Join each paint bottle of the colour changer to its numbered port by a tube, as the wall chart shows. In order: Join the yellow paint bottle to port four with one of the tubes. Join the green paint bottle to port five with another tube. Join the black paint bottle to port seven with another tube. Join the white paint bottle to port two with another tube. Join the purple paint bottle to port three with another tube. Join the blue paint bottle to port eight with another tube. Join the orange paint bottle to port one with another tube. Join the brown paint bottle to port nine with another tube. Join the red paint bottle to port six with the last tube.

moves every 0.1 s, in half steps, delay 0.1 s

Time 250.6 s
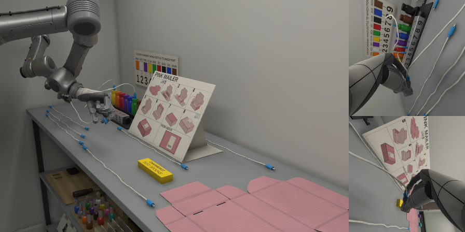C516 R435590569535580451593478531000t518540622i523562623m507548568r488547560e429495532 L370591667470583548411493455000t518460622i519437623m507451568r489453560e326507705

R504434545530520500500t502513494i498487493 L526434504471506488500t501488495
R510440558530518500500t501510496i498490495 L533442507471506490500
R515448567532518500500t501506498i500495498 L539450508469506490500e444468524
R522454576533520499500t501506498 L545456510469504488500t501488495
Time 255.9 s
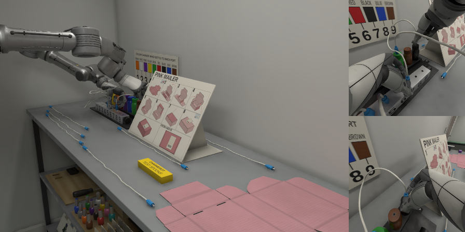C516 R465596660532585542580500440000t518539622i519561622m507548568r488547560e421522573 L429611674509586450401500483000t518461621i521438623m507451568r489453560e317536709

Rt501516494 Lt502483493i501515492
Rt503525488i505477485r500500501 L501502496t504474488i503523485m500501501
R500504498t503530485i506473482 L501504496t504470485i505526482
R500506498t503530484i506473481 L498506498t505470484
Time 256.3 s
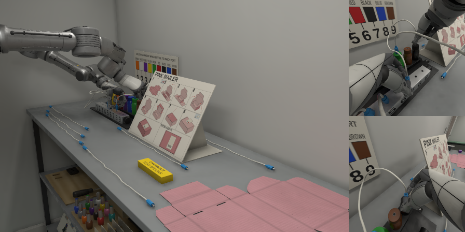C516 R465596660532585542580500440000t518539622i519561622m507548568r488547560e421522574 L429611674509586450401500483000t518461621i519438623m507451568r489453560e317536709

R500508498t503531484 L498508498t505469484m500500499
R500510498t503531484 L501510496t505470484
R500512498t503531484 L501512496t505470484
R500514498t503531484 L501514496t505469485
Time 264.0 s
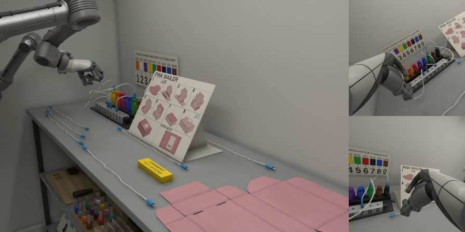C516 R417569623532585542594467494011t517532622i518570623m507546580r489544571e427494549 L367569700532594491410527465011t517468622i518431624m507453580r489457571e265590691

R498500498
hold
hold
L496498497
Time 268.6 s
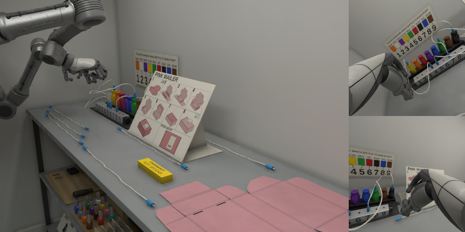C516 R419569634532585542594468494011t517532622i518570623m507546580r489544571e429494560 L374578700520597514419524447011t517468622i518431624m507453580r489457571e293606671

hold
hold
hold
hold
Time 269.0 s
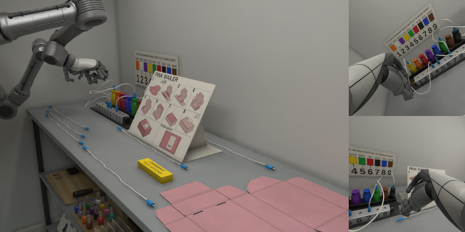C516 R419569635532585542594468494011t517532622i518570623m507546580r489544571e429494561 L374579701520597514419524447011t517468622i518431624m507453580r489457571e293606671

hold
R494510503486494500500 L486510510505498507500
R489522505470490498500 L473518520510496514500
R483530506464488497500 L462524527514496518500
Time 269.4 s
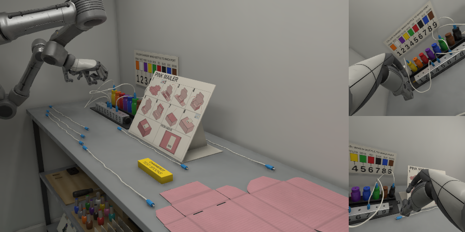C516 R418572635531589534594467501011t517532622i518570623m507546580r489544571e428493563 L371581703515597517419522446011t517468622i518431624m507453580r489457571e291606673

R479534505464488499500 L455526532514496518500
R479538505464488499500 L451530535514496518500
R477540505464486499500 L446532539514496518500
R477544505464486499500 L444532541514496518500
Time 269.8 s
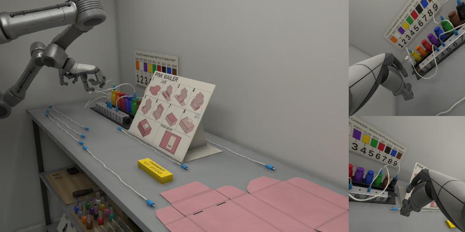C516 R414580635530595512593468518011t517532622i518570623m507546580r489544571e426494573 L360587711502596527418517446011t517468622i518431624m507453580r489457571e281606676

R475546507466488499500 L442534542512496518500
R475546507466488499500 L441534544512496518500
R475546507464488499500 L439534544514496518500
R473548504464488499500 L439534544514496518500
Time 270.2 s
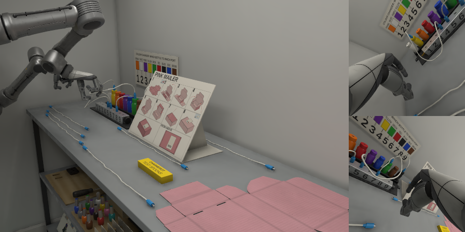C516 R409591636530595490590475534011t517532622i518570623m507546580r489544571e422498585 L348595721488593536417511445011t517468622i518431624m507453580r489457571e267606679

R473550504466486499500 L439536544514496518500
R475552503466486499500 L442538542514498518500
R475552503464488499500 L442540540514496518500
R477554505464488499500 L444542541514496518500
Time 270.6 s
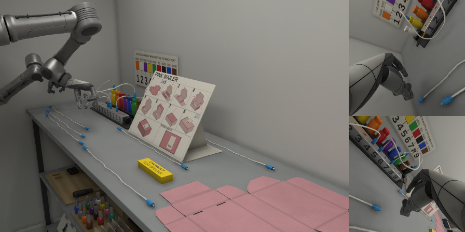C516 R404602636533589468586485548011t517532622i518570623m507546580r489544571e416505597 L335603731475586544418505444011t517468622i518431624m507453580r489457571e254604680

R477556505466488499500 L446546541514496516500e441486502
R477564503466488499500 L451556535514496516500e446488498
R482566501468488500500 L457562530514496516500
R488542500480492501500 L473542516509498511500
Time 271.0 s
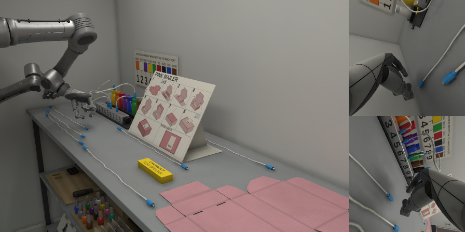C516 R400615637537578450582498558011t517532622i518570623m507546580r489544571e408515607 L324615740464578551419501441011t517468622i518431624m507453580r489457571e242602679

hold
hold
R501498496
hold
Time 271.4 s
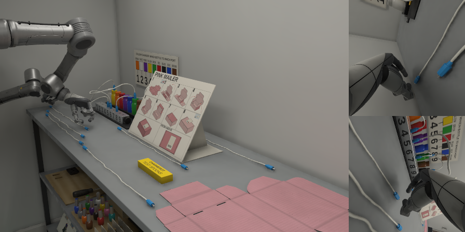C516 R399616637537577448581500559011t517532622i518570623m507546580r489544571e407517608 L323616741462577552419500441011t517468622i518431624m507453580r489457571e241602679

hold
L500498500
R500500498
hold
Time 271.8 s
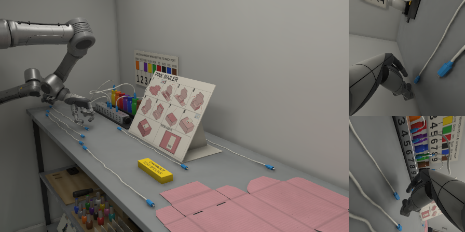C516 R399617637537577448581500559011t517532622i518570623m507546580r489544571e407517608 L323617741462577552419500441011t517468622i518431624m507453580r489457571e241602679

hold
hold
R498506500491498491500 L500508498511500508500
R498516500480496483500 L500516498522500515500
R496520499474496480500 L501522496526500518500
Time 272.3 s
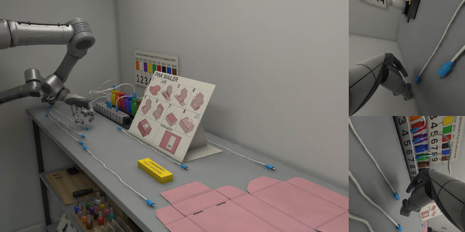C516 R400618637541573445580500559011t517532622i518570623m507546580r489544571e404519611 L323618741460573556419500441011t517468622i518431624m507453580r489457571e242602678

R496522497474498480500 L501522496526502518500
R496526497476498481500 L501524496526502518500
R496528497480496483500 L501526496522500517500
R498524498487496490500 L501526496515500510500
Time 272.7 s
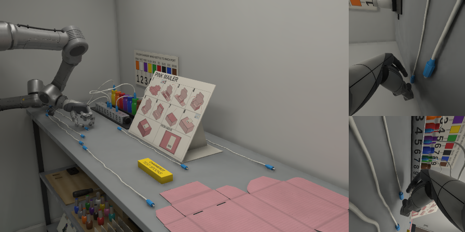C516 R400622637551555434579500561011t517532622i518570623m507546580r489544571e394528618 L322622742452555568419500442011t517468622i518431624m507453580r489457571e243603677

R499520496495498495500 L498522498
R501512496 L498512498
hold
Rt500502500i500498500 L498508498498500502500
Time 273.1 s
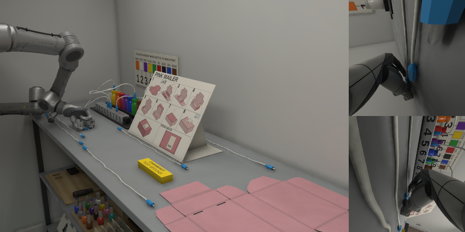C516 R400625637554550432579499562011t517532622i518570623m507546580r489544571e392531619 L322625742450550571419501442010t517468622i518430623m507453580r489457571e243603677

Rt500506499i501494498m500501498r500500497 Lt500500501
Rt501511497i502489496m500500496 Lt500499501
Rt502521493i504480491r500500497 Lt501496500i501504500
Rt503530487i505474485m500500497r500500497 Lt501495500
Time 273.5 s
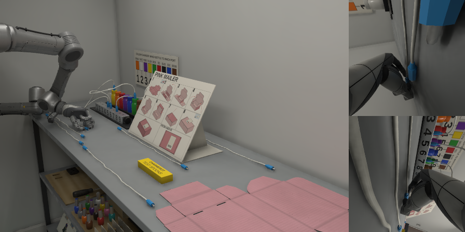C516 R400625637554550432579499562004t517535621i519563621m507547577r489544569e392531619 L322625741450550571419501442010t517468622i518430624m507453580r489457571e243603677

R500506500t502527488m500500497r500500497 Li501505500
Rt503528488i504477487m500500497r500500497 Lt501495500i501506500
Rt503528487m500500497r500501497 Lt501495500
Rt503528487m500500497r500501497 Lt501495500i501507499
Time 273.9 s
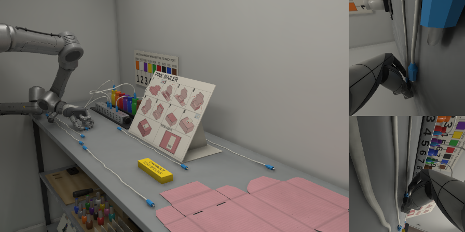C516 R399625637554550432579499562000t518538621i520561621m507547573r489544564e392531619 L323625741450550571419501442007t517465623i518432625m507453580r489457571e243603677

Rt503528486i505477485m500500497r500501497 Lt501494498i502508497
Rt503528486m500501497 Lt502481493i504519490m500500497r500499497
Rt503528486i505478486r500501498 Lt503471486i506528482r500500497
R500506498t503528486m500501498 L498506498t503475488i505524485m500500496r500500497
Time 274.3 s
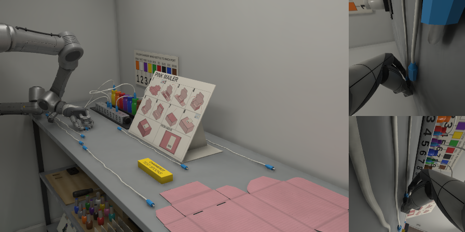C516 R399625637554550432579500562000t518538621i519561621m507548569r489545561e392531619 L322625742450550571419501442000t518460621i519437622m507453578r489456569e243603677

R500494498t503528486m500501499r500501499 L498496498t502479490i504522488m500500497r500500497
R500480498t503527487 L498480498t502479491i504521489m500500497r500500497
R500460498t502525488i504480488e513472496 L498460498t502479491m500500497r500500497
R497450495t502520491i503484491m500501499r500501499 L499450496t501484493i503516492m500500497r500499497
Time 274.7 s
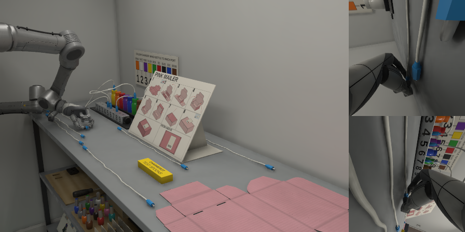C516 R400621637554550432578500562001t518538622i519561621m507549568r489546560e393527619 L323621742450551570419500442000t518460622i519437623m507453574r489456565e243603677

R497466494t501514494i502489495m500501498r500501498 L497464494t501489496i502510495m500500497r500499497
Rt500510496i500492496 Lt500493497i500506497m500500497r500499497
Rt501509497i500493497m500499500r499500500 Lt500494498m500500497r500499497
Rt500510497r500500501 Lt500494498m500500497
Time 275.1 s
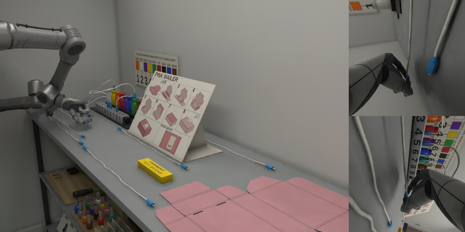C516 R399617637554551432578500562001t518538622i519562621m507549566r489547559e394524619 L322617741450551570419500442000t518461622i519437623m507453570r489455561e243603678

Rt500510497 Lt500494498m500499498r500499499
Rt501511496i501491496m500500501 Lt500493497
Rt501511496
R501498496
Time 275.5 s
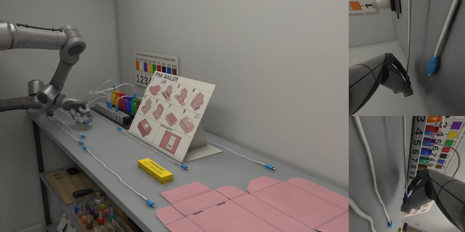C516 R399617637554550432579500562001t518538622i519562622m507549567r489547560e394524619 L322617741450551570419500442000t518461622i519437623m507452568r489454560e243603678

Rt501511496i502491497
Rt501510496 Lt500492498i501508497
R499500496t501510497 Lt501492498
Rt501510496i501492496 Lt501491497
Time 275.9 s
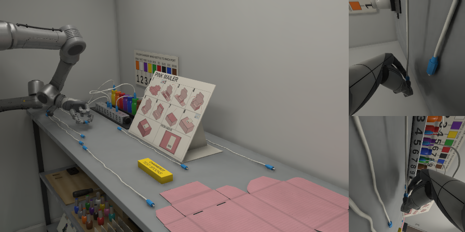C516 R400617637554550432579500562001t518538622i520562622m507549567r489547560e394524619 L322617741450551570419500442000t518461622i519437623m507452568r489454560e243603678

Rt501509497 Lt500492497
Rt501509497
Rt501509497i501493497 Lt500493498i501506497
R487486492507500505500t501509497 L497474494495500495500t500494498e499494510
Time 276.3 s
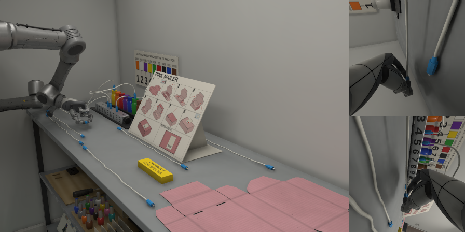C516 R399617637554550432579500562001t518538622i520562622m507549567r489547560e394524619 L322617741450551570419500442000t518461622i519437623m507452568r489454560e243603678

R463466479518498517500 L490434484484502486500t500494498e494492513
R453444477525498522500t501508497 L489406480477504475500t500493497i501507497e496492512
R463430489525498524500t501510496i501491496 L495406479478504469500t501491497i502508497e503496508
R477422505525498524500t501512495i501490495 L502414482480504467500t501490496i502510495
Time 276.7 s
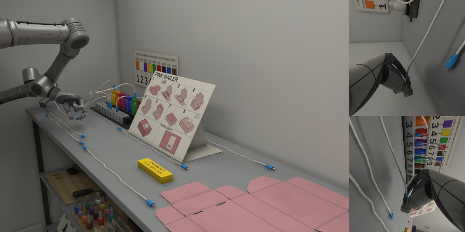C516 R391607634547567443577500563001t518538622i520562622m507549567r489547560e401513614 L321602738461567563418505443000t518461622i519437623m507452568r489454560e242601680

R488420512523500523500t501514495i502488494e532412462 L508422487484506468500t501487495i502512494
R492418517523500521500t502516494i503486493e523404463 L512426488487506466500t501486494i502514493
R493418519523498521500t502518493i503485492e524414455 L514428490487506466500t501484494i503515493
R496420526523498521500t502518492i502484491e532434446 L521430491485506466500t501484494
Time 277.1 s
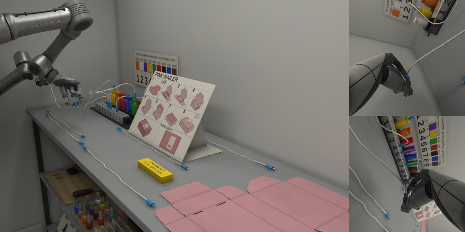C516 R389591639536583456576502565000t518539622i521561622m507549567r489547560e407494605 L324587736482581556418519446000t518460622i519437623m507452568r489454560e245601682

R501426535525498524500t502517493e535450438 L534436491482506467500t501489496i502510495r500499500
R507432549527498526500t501516493i500485492e537468437 L553440495480506469500t501489496i501511495
R513440562527498526500t502516494e539492441 L570448502478508473500t501494498i500506498m500499499
R518450571527498526500t502516494i500486492 L584454506475508474500t500495498i500504498
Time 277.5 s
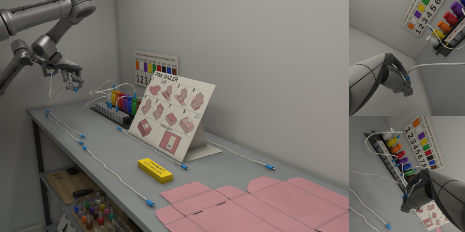C516 R389577650521594473575503567000t518539622i519561622m507549567r489547560e415487593 L336575735504590543421529446000t518460622i519437624m507451568r489453560e258601687

R519460577527498524500t502516494 L594462509473508476500
R521468582527498522500t502515494i502487493 L598468510473508480500i501506497
R523474584527498522500t502514494i499487493 L599474512474508484500t500493497i501508496m500500501
R523482584525498522500t502514494 L603480512476508486500t501490496i502510495
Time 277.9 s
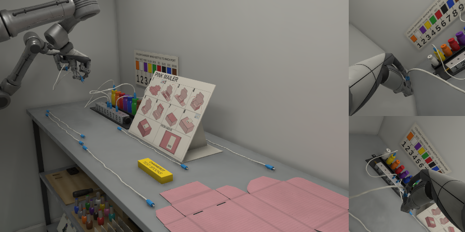C516 R392571666506599489573503568000t518539622i523561622m507549567r489547560e418488588 L355569736518595526422530445001t518461622i519436623m507451567r489453560e273598692

R525488582524498519500i500488494 L605486513475508488500t501488495i502512494
R525494582522498517500 L605490515475508488500t502485494i503515493
R523498582524498517500 L601494514477508491500t502483493i503516492
R521504578524500519500 L599498514477508491500t502483493
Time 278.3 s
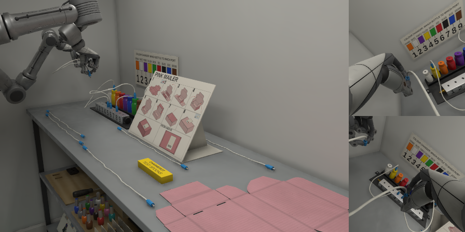C516 R398569687491599506572503570000t518539622i520561622m507549567r489547560e420497588 L380567739527596504420524445000t518460622i519437623m507451568r489453560e296590697

R522510576524500519500 L597504514475506490500t502483493
R522522574522498517500 L593510513475506490500t502484493
R521536570522498517500 L589520512475506492500t502484494i503514493
R518552559522500517500 L577532513477504495500t502485494
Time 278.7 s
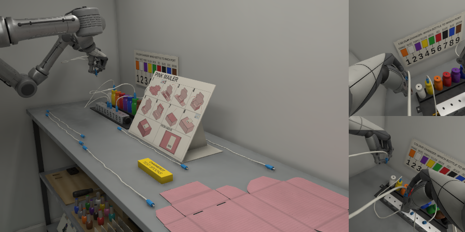C516 R402572704477595520571502571000t518539622i520561622m507549567r489547560e419509592 L400569741531593483418517445000t518460622i519437623m507451568r489453560e310583698

R514566544520500515500 L559542510478504497500t501485494
R509576525516500512500 L538550505480502499500t501486494
R503580510513500508500 L516554502484500502500t501486495i501513494
R500580500511500506500 L504554501488500502500t501486495
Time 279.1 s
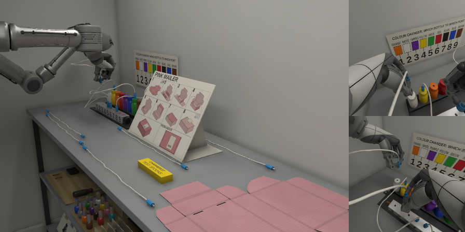C516 R404587711469590530570501571000t518539622i520561622m507549567r489547560e418523593 L410579743531589468417509445000t518460622i520437623m507451568r489453560e315580697

R499582496509500505500 L498554500490500503500t501489495i501511495
R499582494507500507500 L498554500490500503500t501493497i501506497m500500499
R501580496507500507500 L500554500490500503500t501495498i501504498
R499560496 L500540500492500503500
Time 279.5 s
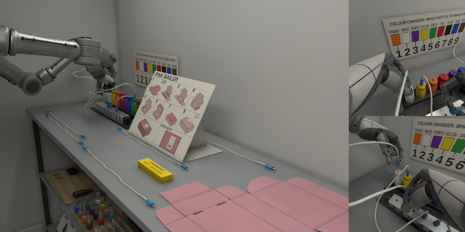C516 R404604711464587534570501572000t518539622i520561622m507549567r489547560e416536592 L410590743529587460417502445001t518460622i519437623m507451567r489453560e314582696

R499528496t503512495i501489494 L498518498t501494498i501506498
Rt503511496i501490495 Li501507497
R497498495502500500500t502506498i500495497 Lt501493498
R497498495t502506498i500495498 Lt501493498
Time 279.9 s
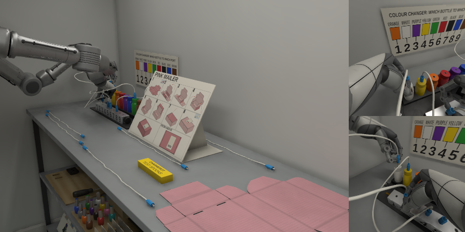C516 R404608711464586535570500572001t518538622i520562622m507549567r489547560e415539592 L410593743528586458417501445000t518460622i519436623m507451567r489453560e314582695

Rt502506498
Rt502507498 L500498498t501494498
Rt502507498i501493497 Li501506498
hold
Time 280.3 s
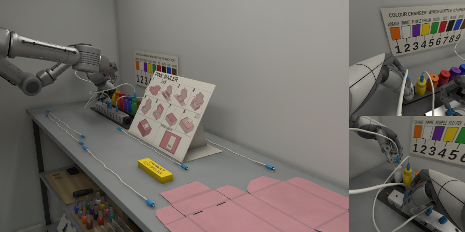C516 R404608711464586535570500572001t518538622i519562623m507549567r489547560e415539592 L410593743528586458417501445001t518460622i519436623m507451567r489453560e314582695

hold
Lt501495498
Rt502506498i501494497
Li501505498
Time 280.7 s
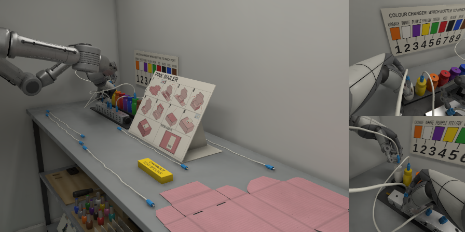C516 R404608711464586535570500572001t518538622i519562623m507549567r489547560e415539592 L410593743528586458417501445001t518460622i519436624m507451567r489453560e314582696

Lm500500501
hold
hold
R499498496 L498500498498500500500
R500500498502500500500 L496504499496500499500
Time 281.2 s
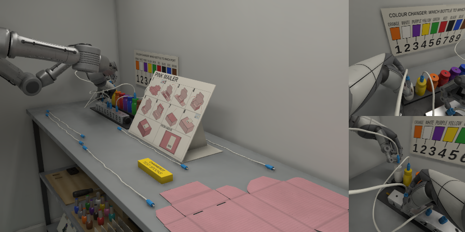C516 R404608711464586535570500572001t518538622i519562622m507549567r489547560e415539592 L410593743528586458417501445001t518461622i519436624m507451568r489453560e314582696

R500504498 L496508499
R499508496 L498510498
R499510496 L499510496
R499510496 L499508496
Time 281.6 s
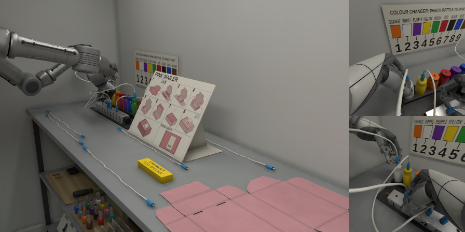C516 R404609712463586536570500572001t518538622i519562622m507549567r489547560e415540592 L409595743528586457417500445001t518461622i519436624m507451568r489453560e313583695

R499506496 L499506496
R499504496t502507497 Lt501493498i501507497
Rt502510497i501491496r500499501 Lt501491497i501509496
Rt502513495i502489494 Lt501489496i501511495
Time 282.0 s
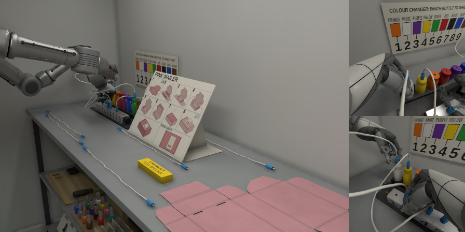C516 R404610711464586536570499572001t518538622i519562622m507549567r489547560e415541592 L409596743529586457417500445000t518460622i519437623m507451568r489453560e313583695

Rt503517494i503485492 Lt501487495i502513494
Rt503519493i503483491 Lt502485494i503514493
Rt503522491i504481489 Lt502484494i503515493
Rt503521491 Lt502484494
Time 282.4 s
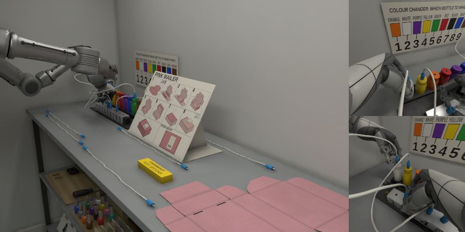C516 R404610711464586536570499572000t518538622i521561622m507549567r489546560e415541592 L409596743528586457417500445000t518460621i519437623m507451568r489453560e313583695

Rt503521491i502482489 Lt502485494
Rt503520491i503483490 Lt502485494
Lt502486494i502514493
Rt504522490i504482489 Lt502483493i502516492
